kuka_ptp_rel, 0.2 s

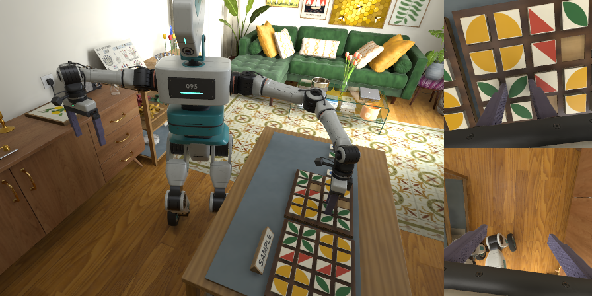R joints 127 81 -106 116 -76 106 -119, 350 -390 241, 0 0 -100, -42 -91 0, 128. L joints 88 67 -103 60 -83 76 -118, 474 579 40, 0 0 -100, -94 33 0, 44. Torso joints 274. Base. Camera 1221 170 818, -82 -3 -57, -5 100 2

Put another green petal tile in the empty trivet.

L: PTP_REL {A1 -0.18, A2 -0.04, A3 -0.03, A4 -0.07, A5 0.06, A6 -0.20, A7 -0.04}
L: GRIP(40.4)
